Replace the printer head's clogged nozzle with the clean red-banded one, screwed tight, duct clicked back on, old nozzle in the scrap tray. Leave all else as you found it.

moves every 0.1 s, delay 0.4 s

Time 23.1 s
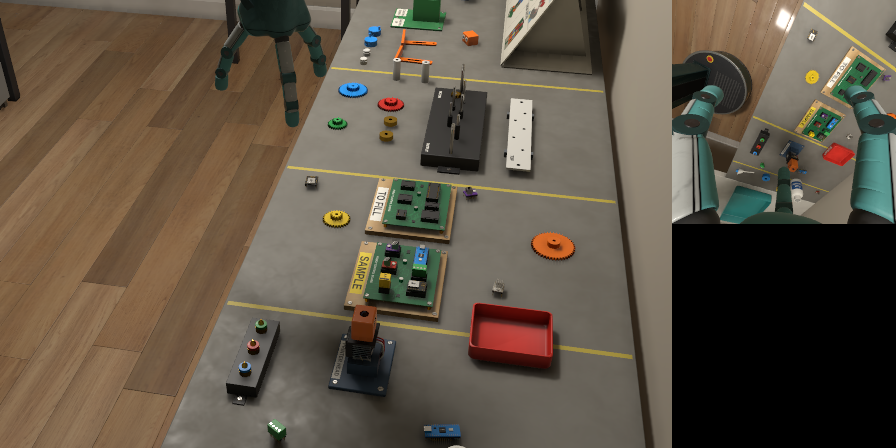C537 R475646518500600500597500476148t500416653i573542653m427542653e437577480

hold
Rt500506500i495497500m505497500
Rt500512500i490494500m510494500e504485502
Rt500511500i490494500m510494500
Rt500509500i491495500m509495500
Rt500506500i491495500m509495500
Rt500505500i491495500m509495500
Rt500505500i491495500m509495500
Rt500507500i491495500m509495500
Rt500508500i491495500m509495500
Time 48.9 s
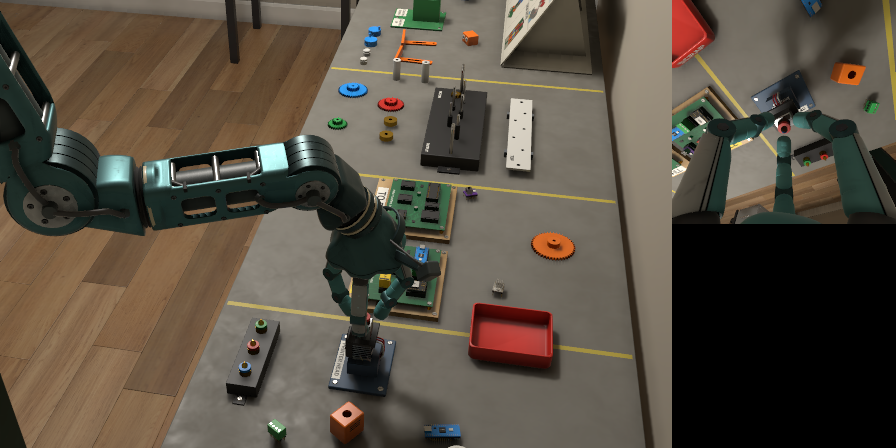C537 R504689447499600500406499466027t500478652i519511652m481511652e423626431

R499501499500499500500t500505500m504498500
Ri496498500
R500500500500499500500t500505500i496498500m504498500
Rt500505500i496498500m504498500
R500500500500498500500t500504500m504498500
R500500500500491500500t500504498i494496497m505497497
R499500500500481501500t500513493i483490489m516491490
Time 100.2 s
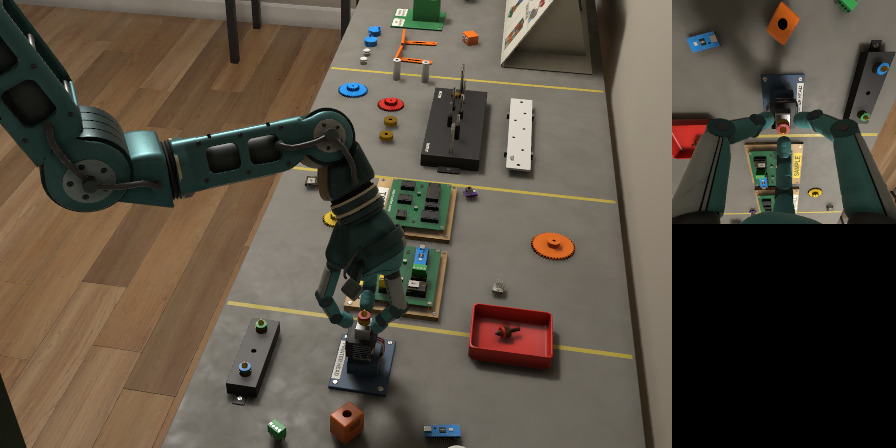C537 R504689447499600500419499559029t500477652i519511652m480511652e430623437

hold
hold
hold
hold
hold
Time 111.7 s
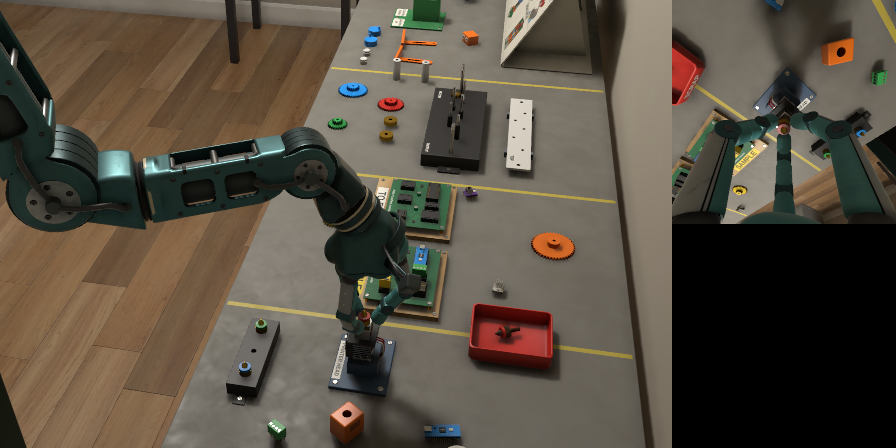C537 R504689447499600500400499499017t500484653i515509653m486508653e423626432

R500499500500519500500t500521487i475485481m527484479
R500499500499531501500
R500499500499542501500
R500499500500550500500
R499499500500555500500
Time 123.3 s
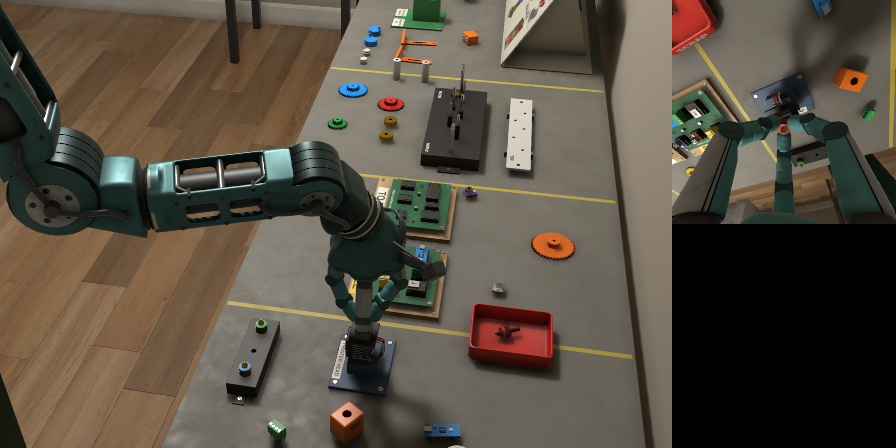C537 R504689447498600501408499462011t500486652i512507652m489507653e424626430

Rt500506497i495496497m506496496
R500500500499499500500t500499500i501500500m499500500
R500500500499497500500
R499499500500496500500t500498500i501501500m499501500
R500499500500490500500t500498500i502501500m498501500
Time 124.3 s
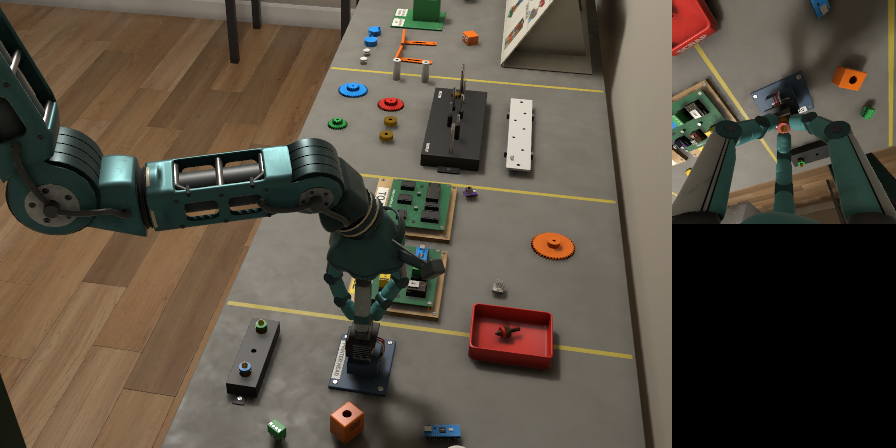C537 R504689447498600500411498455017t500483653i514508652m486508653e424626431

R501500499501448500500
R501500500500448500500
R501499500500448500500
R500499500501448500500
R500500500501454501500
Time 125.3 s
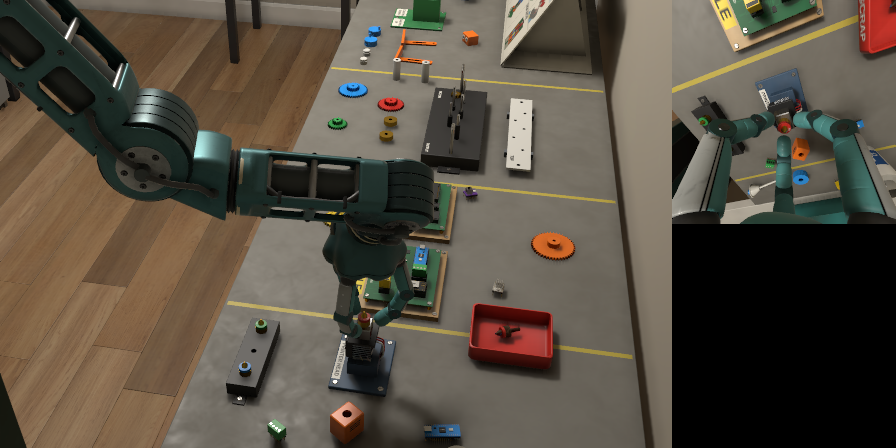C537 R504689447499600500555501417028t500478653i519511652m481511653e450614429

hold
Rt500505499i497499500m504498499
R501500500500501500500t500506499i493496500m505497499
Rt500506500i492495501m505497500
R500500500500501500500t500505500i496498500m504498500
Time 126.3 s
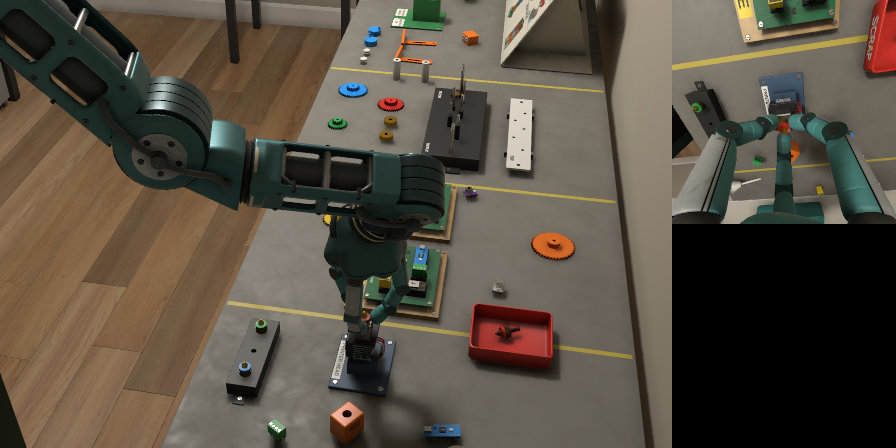C537 R504689447500600500565501424014t500485653i513508653m486508653e453611430

R500499500499510500500t500522486i470483476m526485479
R500499499500519500500t500524484i468482473m529483476
R500499499500530500500t500520488i473484480m524486482
R500499499500538500500i472484478m525486481
R500499499500545499500t500524484i468481473m529483476
R500499499500550499500t500527481i465480468m533481471
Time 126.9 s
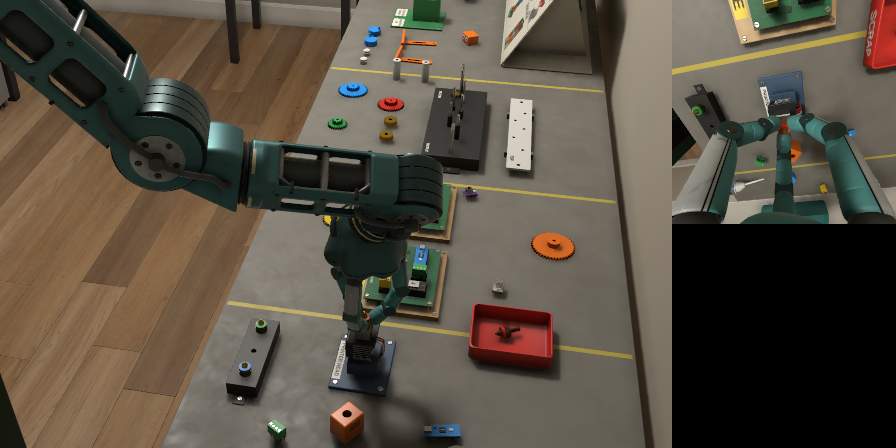C537 R504690447500600499560500420009t500487651i511506652m489506651e452612430

R500499499500552500500t500529479i463478465m535480468
R500499499500550500500
R500499499500542499500t500530479m535480467
R499499499500535499500i463478464
R500498499500530499500
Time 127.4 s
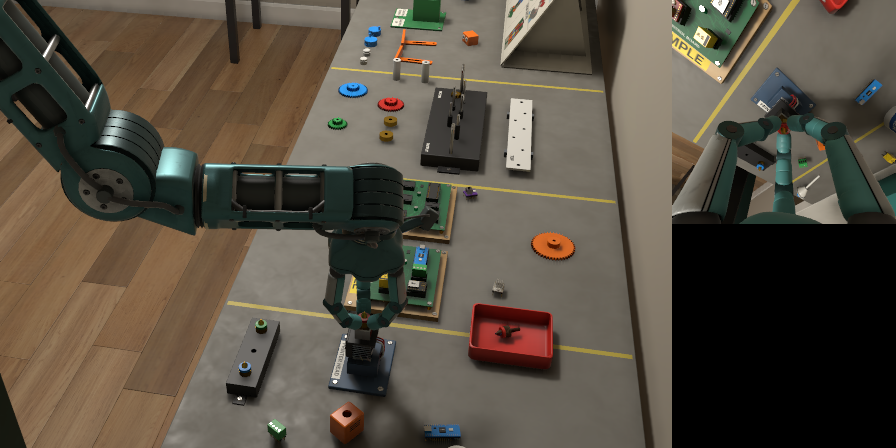C537 R504690447500600500492500400009t500487651i511506652m489506651e438621428

R500498499500527500500
R500498499500524500500
R500499499499522500500
R499498499500520500500
R499498501500516499500i465480466
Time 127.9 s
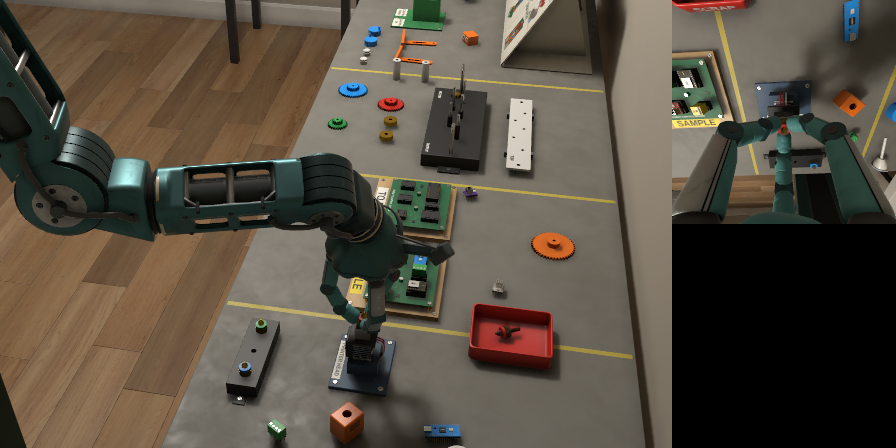C537 R504690447500600500427500432009t500488651i511506651m489506651e426625429

R499498501500510499500
R499498501500504500500
Rm537479466
hold
Rt500521488i475485481m527485481
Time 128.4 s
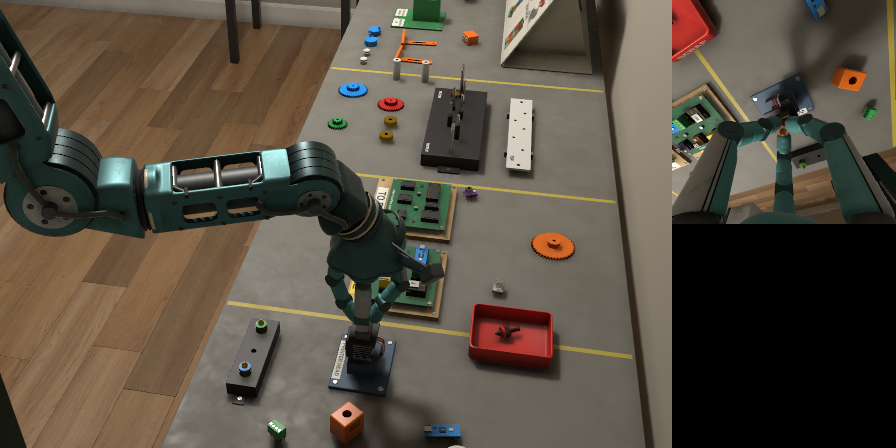C537 R505690447500600500407500463009t500488651i509505651m488507651e423626431

Rt500505498i493496497m507496497
Rt500499500i501500500m499500500
R500499501t500499500
Rt500499499i501500499m499501499
Rt500498499i501500499m498501499
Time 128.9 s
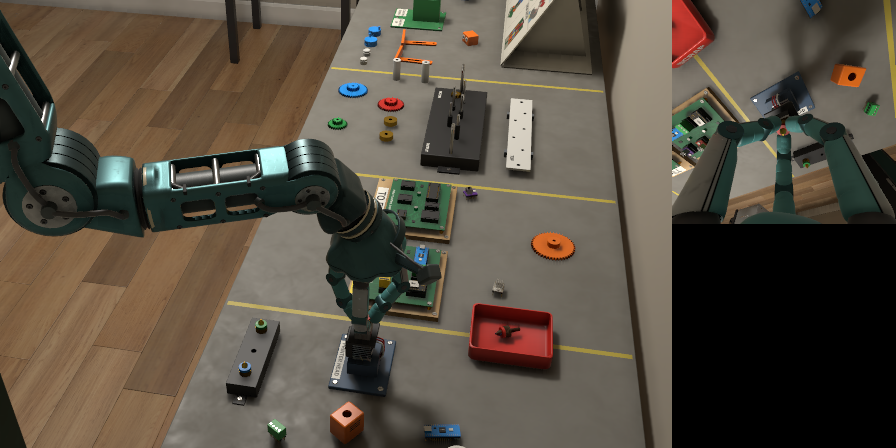C537 R504690447500600500406500466009t500487651i510506651m488507651e423626431

Rt500493500i507504499m494504500
Rt500491501i510506500m492505501
Rm494503501
Ri505503501
Rt500498500
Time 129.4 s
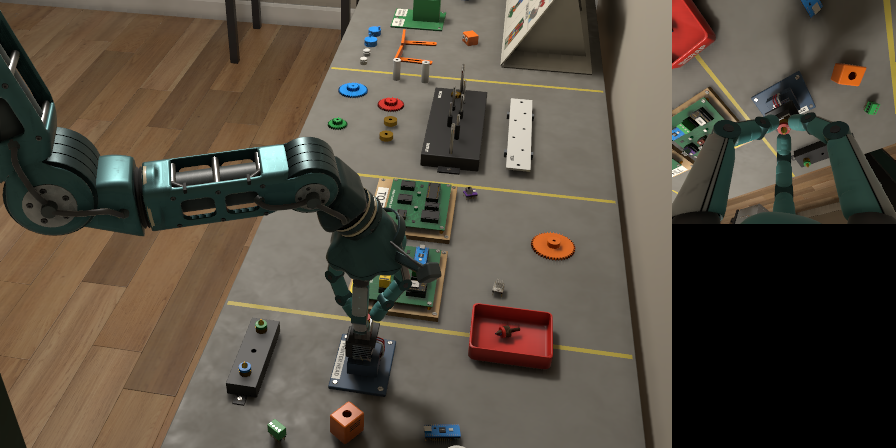C537 R505689447500600500406500466016t500484651i513508652m485509651e423626431

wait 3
R500496500t500496500i503502500m495503500
R499491500t500490500i508505500m491505500
R499486499t500487500i511506500m489507500
R499484496500499500500t500491500
R499486486500495500500
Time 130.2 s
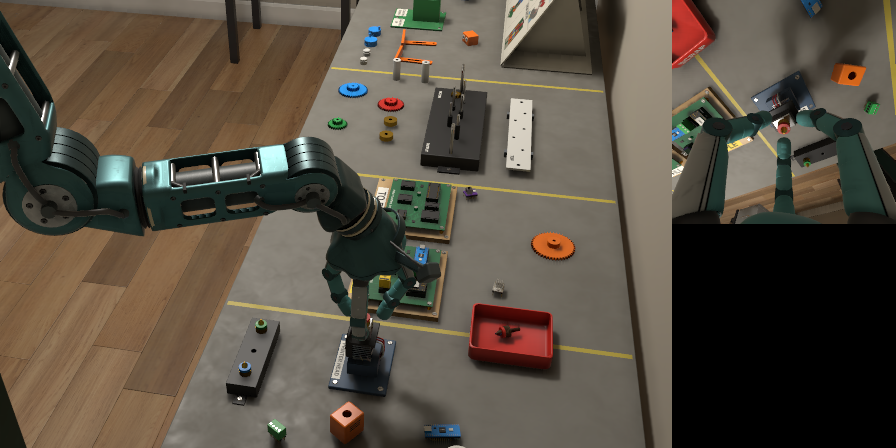C537 R504689447500600500406500466034t500475652i523513652m479512652e423626431

R498492475500490500500
R497504464500484500500
R496515459500481500500
R497527462500481500500
R498533469499482500500
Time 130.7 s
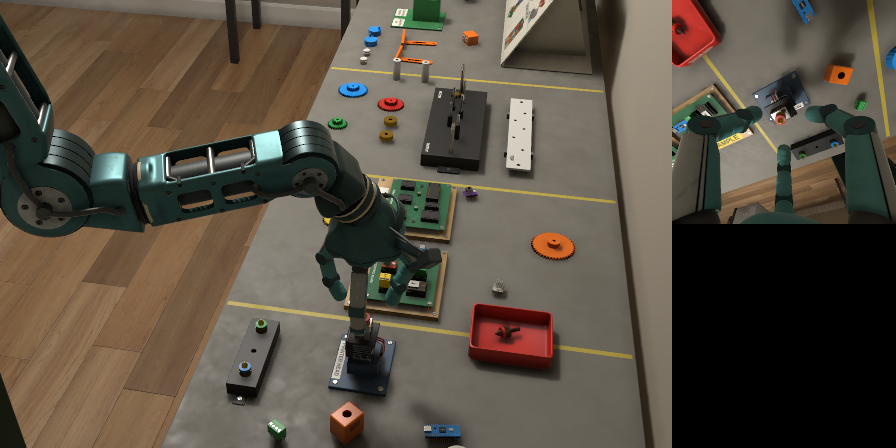C537 R504683444500600500407500463060t500462652i533519652m467519652e422626430

R499531479499487500500
R499523488500493500500
R499513494500497500500
R499506498
R500502500
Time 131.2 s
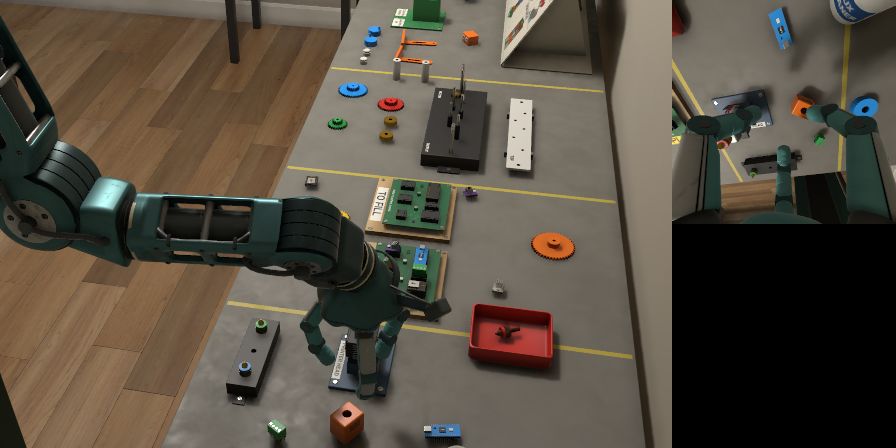C537 R502692426500600500423500436061t500462652i534519652m467519652e424626424

hold
hold
hold
hold
R499504499t500502500i498499500m502499500
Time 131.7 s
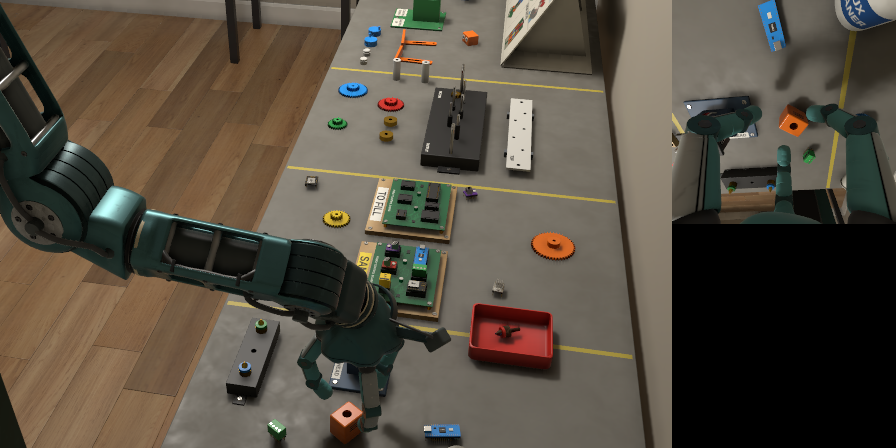C537 R501699422500600500428500431061t500462652i534519652m467519652e426625422

R498509498t500508500i493496500m507496500
R498514498t500511500i490494500m510494500
R499516499t500511500i490494500m510494500
R500513500t500511500i489494500m510494500
R501509500t500504499i494497498m505497498
Rt500516493i479488489m520488490
Rt500527485i466481476m533481476
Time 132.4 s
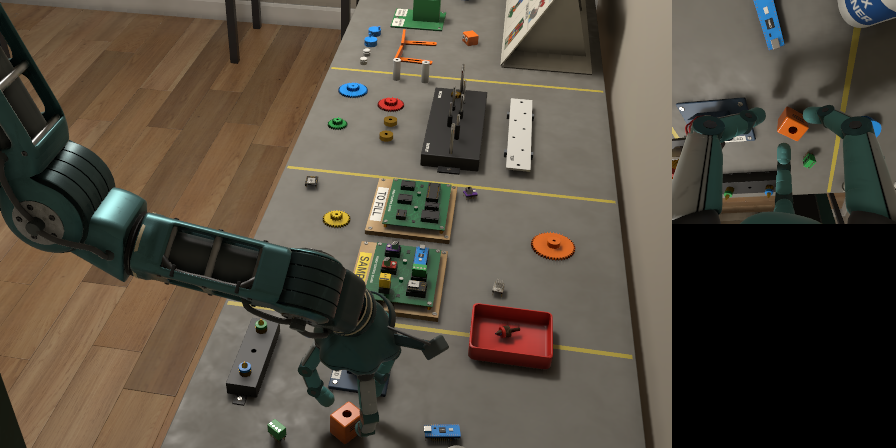C537 R501703422500600500428500431048t500468652i528516653m472516652e427625422

R499501500t500533478i459476463m542476463
Rt500522485
Rt500519486
Rt500518487i459477464
hold
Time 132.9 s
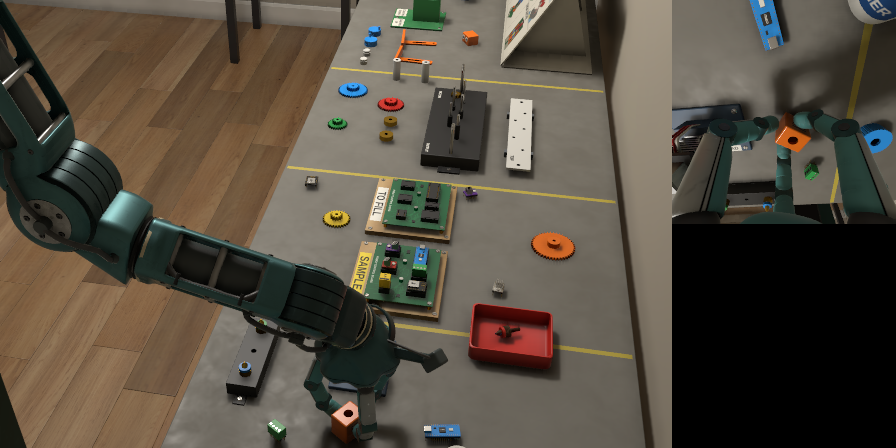C537 R501707422500600500428500431021t500489646i519511651m481511651e429624422

R500500500i459477464
R499496500
R500491501
R501483502499498500500
R501475505499495500500
R501467512499491500500
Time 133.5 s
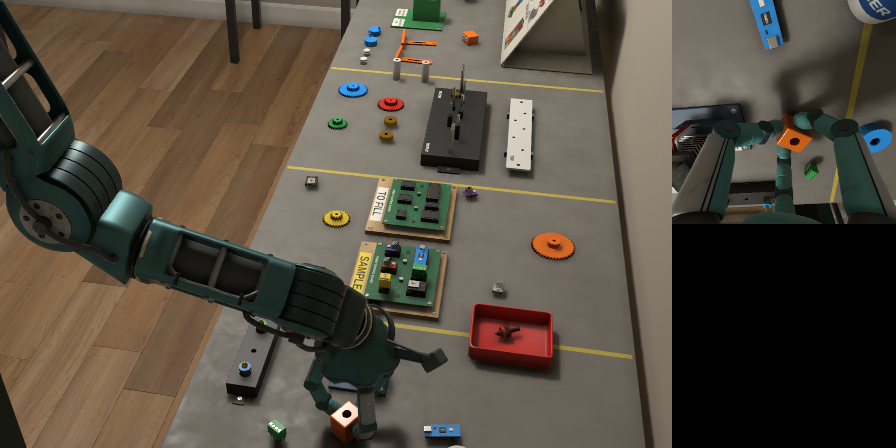C537 R501707422499600500428500431018t500491645i519511651m481511650e429624422

R502462519499486500500
R503460525498481501500t500518488i459478463m541478464
R504462529497478502500i459478463m541478464
R505471535497478502500i459478463m541478464
R506482539498478502500i459478464m542478464
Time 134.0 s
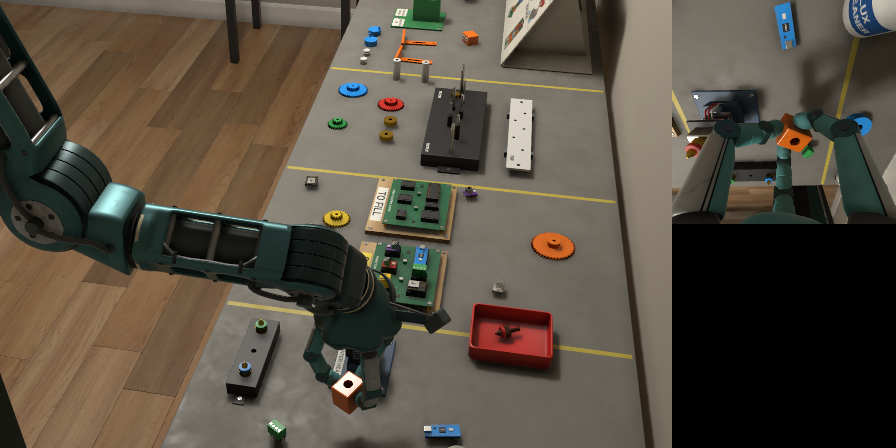C537 R501694425500600499435499424018t500491645i519511651m481511650e426625423

R505494537498482502500i458478464m542478464
R504502532499486502500i458478464m542478464
R502506520500491501500i458478463m542478463
R502505509i458478463m542478463
R500503502500499500500t500517489i458478463m542478464
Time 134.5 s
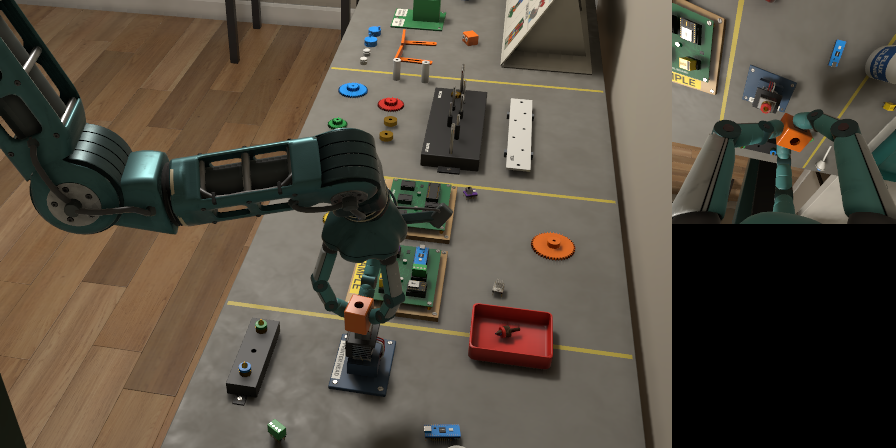C537 R504679443499600493469493405018t500491645i519511651m481511650e432623428

R500500500i458478463m542478464
Ri458479463m542479464
Ri458479463m542479463
Ri458479463m542479464
Ri458479463m542479464
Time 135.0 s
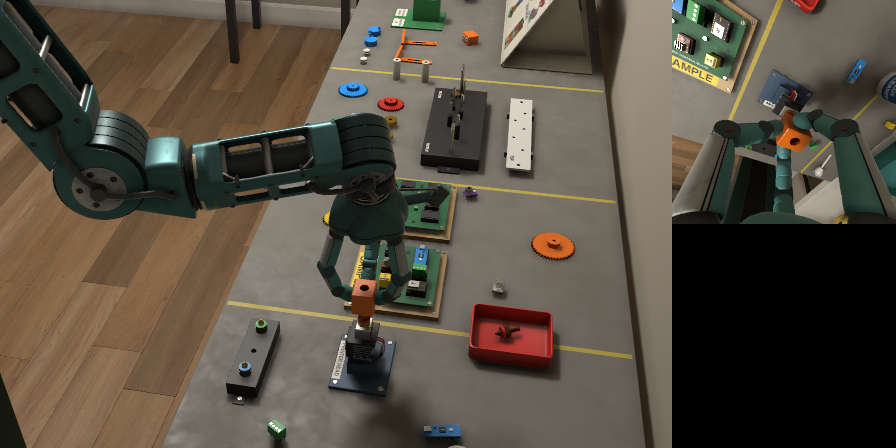C537 R505681450499600492480492402018t500491645i519511651m481511650e437621431

R500501499i458479463m542479464
R500504499i458479463m542479464
R500508500i458479463m542479463
R500512500i458479463m542479463
R500514500i458479463m542479463
R500513500500499500500i458479462m543479463
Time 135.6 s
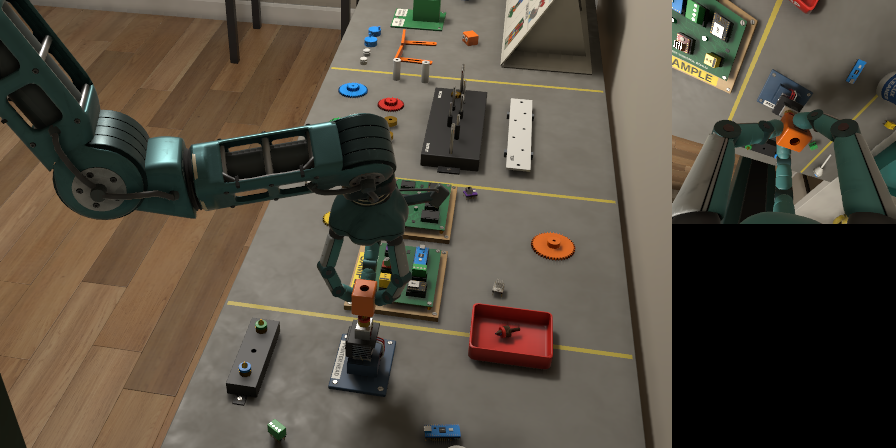C537 R505681450499600492480492402018t500491645i519511651m481511650e437621431

R500510500i457479462m543479463
R500507500i457479462m543479463
R500505500i457479462m543479463
R500503500t500516490i457479462m543479463
Ri457479462m543479463
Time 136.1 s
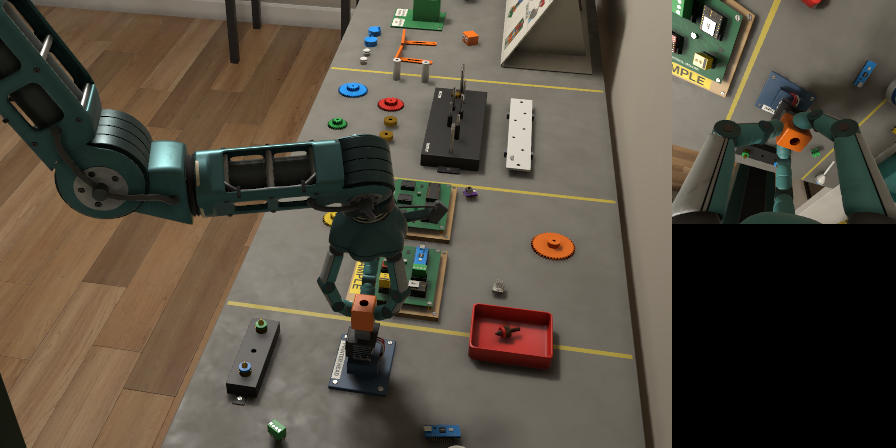C537 R505688450498600492481492402018t500491645i519511651m481511650e437621431

Ri457479462m543479463
Ri457479462m543479463
R500500500i457479462m543479463
R500502500i457479462m543479463
R500505500i457479462m543479462
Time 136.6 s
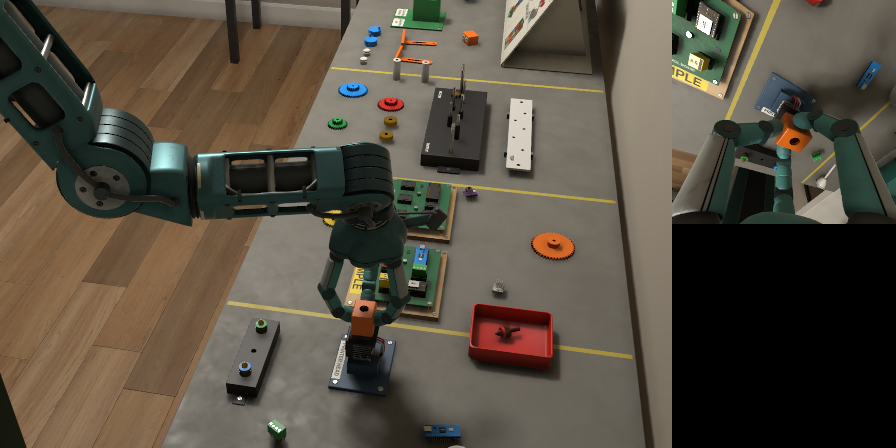C537 R505689450499600492481492402018t500491646i519511651m481511650e438621431

R500508500i457479462m543479462
R500510500i457479461m543479462
R500511500i457479461m543480462
R499513499i457480462m543480463
R499515499t500519486i460477465m540477465
R500516499
R500516499
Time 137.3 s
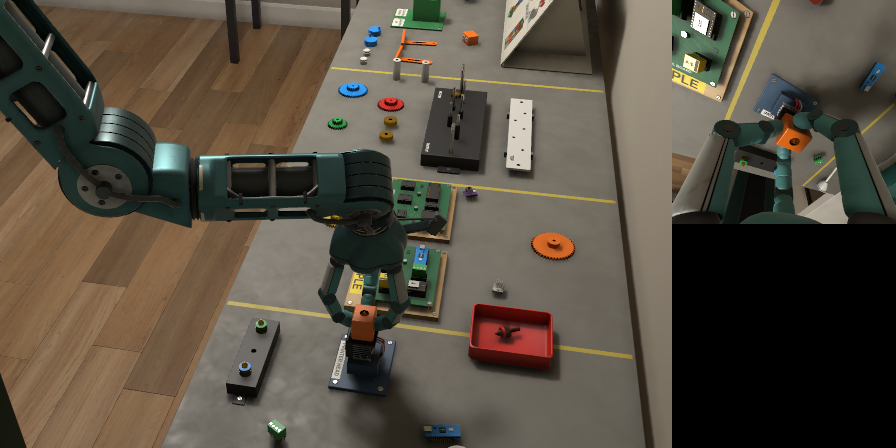C537 R505692450499600492481492402018t500491646i518511650m481511650e438620431

hold
hold
R499511499
R499506499
R499502499
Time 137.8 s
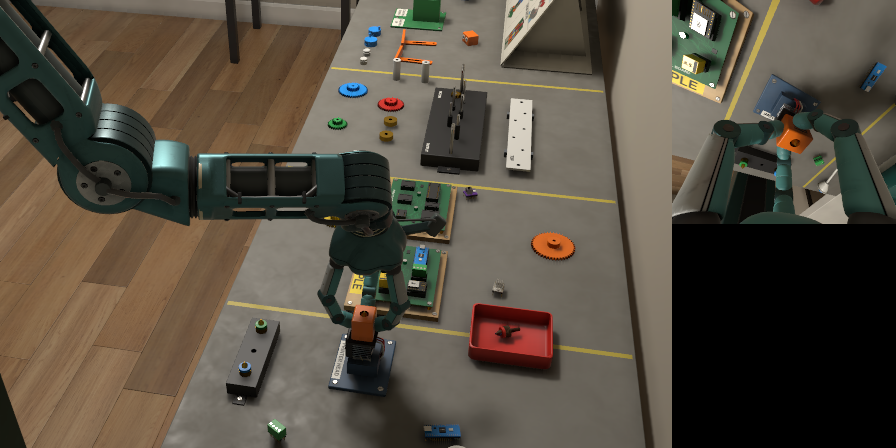C537 R505692450499600491481491402018t500492644i518511650m481511650e439620431

R499498499
R499497499
hold
hold
R500499499t500515490i468481476m532481477
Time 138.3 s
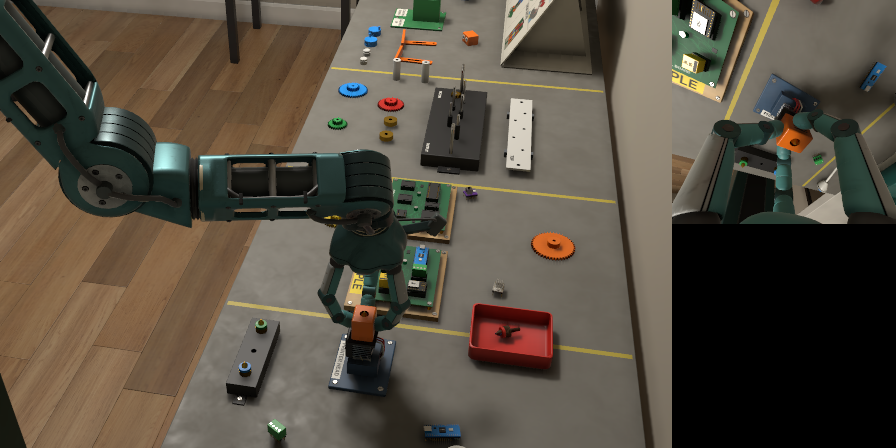C537 R505692450498600491481491402018t500491645i518511650m481511650e438621431

R500500500t500505497i487493494m512493494
Rt500499500i500500501m500500501
Rt500499500i501500500m499500500
Rt500499500i501500500m499500500
Rt500498500i501501499m499501499
Rt500491502i504503500m496503500
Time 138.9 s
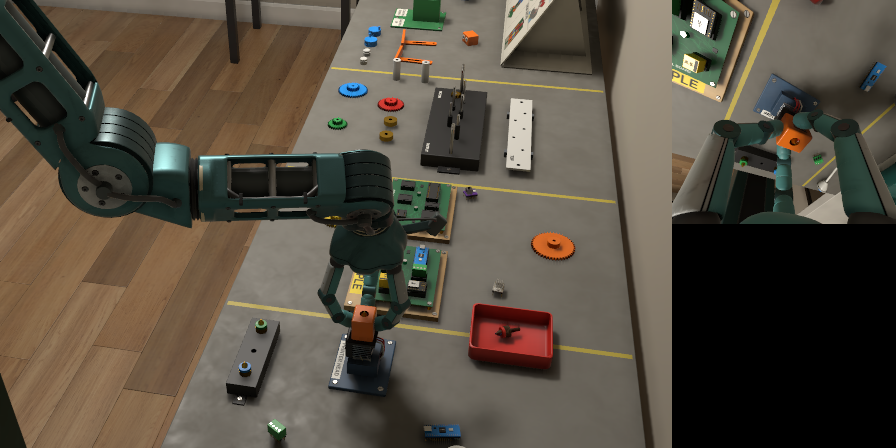C537 R505692450499600492481492402019t500491645i519511651m481511650e438621431

Rt500480505i512507501m488507501
R500497499t500474505i517510501m482510501
R500492499t500474504i518510501m482511501
R499484499501500500500t500476502i517510500m483510501
R499476498502500500500t500479501i516509500m484509500
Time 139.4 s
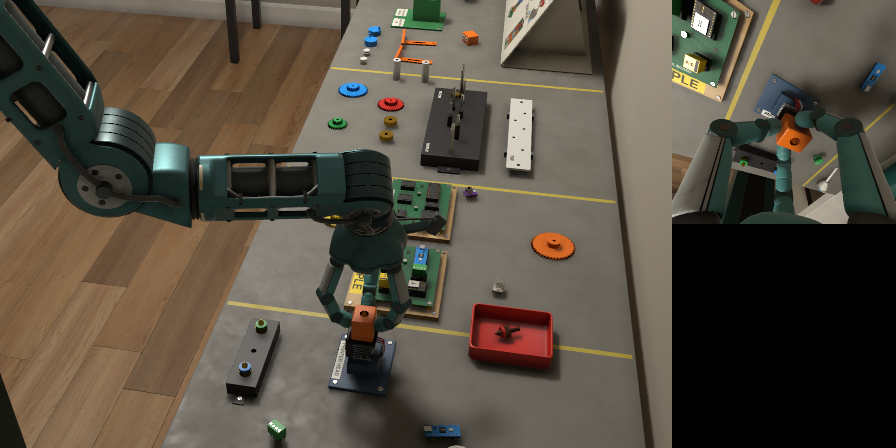C537 R505692450499600492481492402027t500486646i522513651m478513651e438621431

R499467495503500500500t500480500i516509500m484509500
R499461493505500499500t500481500i516509500m484509500
R499460493505500500500t500481500i516509500m483510500
R499463494503500500500t500482500i516509500m484509500
R500472497t500486500i513507500m489507500
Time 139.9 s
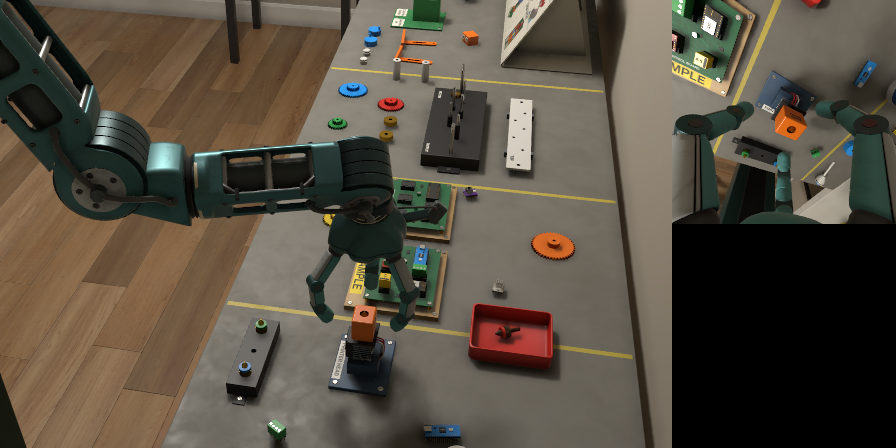C537 R505685450499600493481493402089t500448652i546526652m453527653e437621430

R500482499t500491500
R500491500
Rt500499500
hold
hold
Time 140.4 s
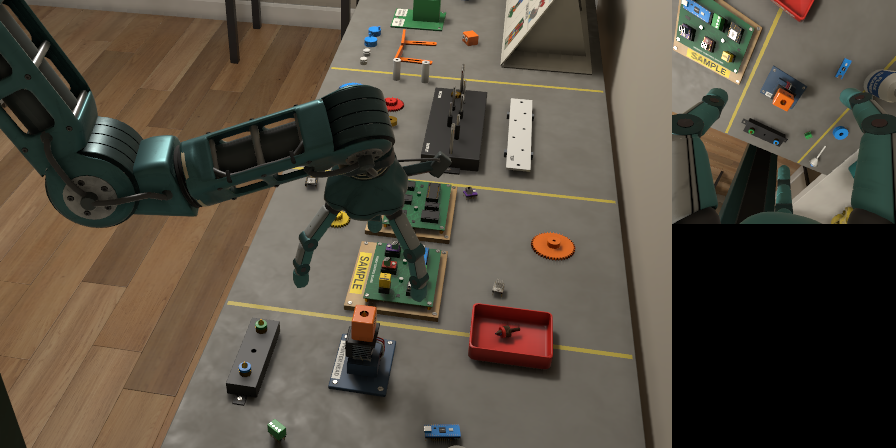C537 R504666447500600500481500402147t500419652i570541653m429541653e436622428

hold
R500500500501500500500
hold
hold
hold
hold
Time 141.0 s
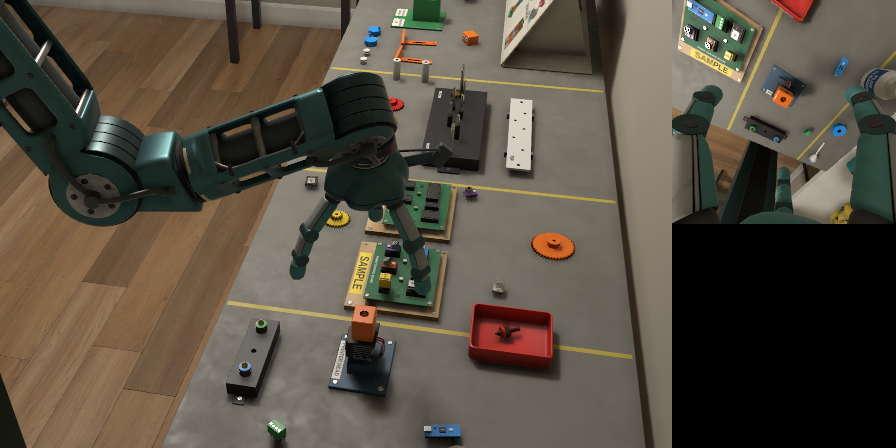C537 R504664447500600499481499402148t500415652i573542653m427542653e437621428

hold
hold
hold
hold
hold
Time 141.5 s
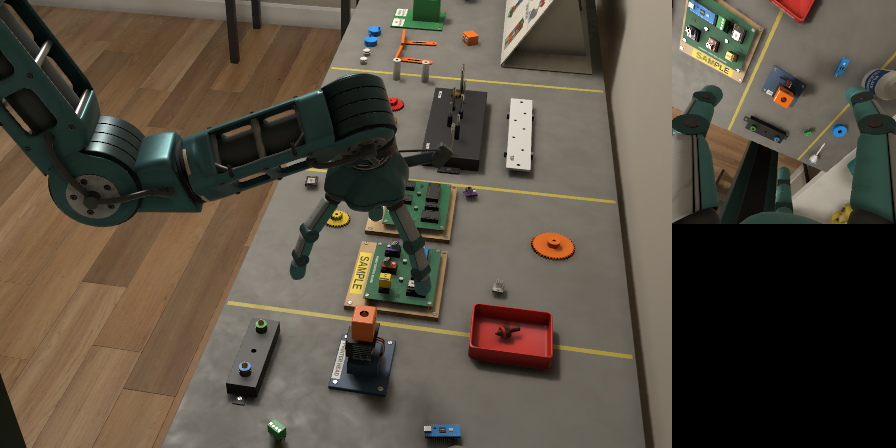C537 R504664447500600500481500402148t500415652i573542653m427542653e437621428

hold
hold
hold
hold
hold
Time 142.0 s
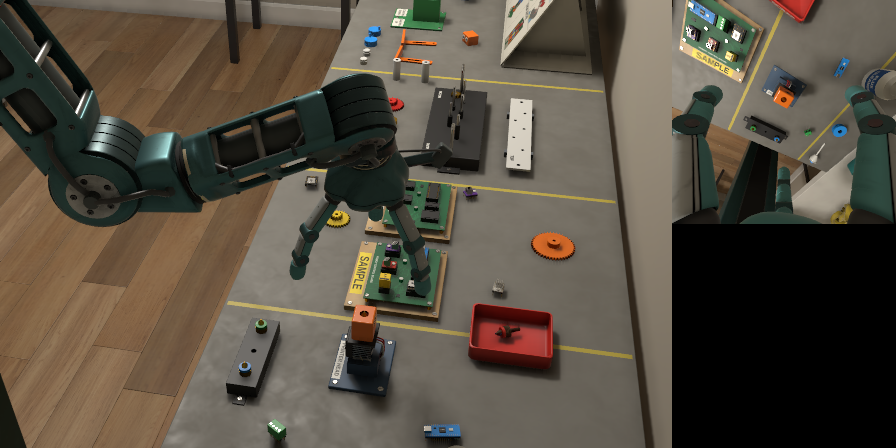C537 R504664447500600500481500402148t500415652i573542653m427542653e437621428

done
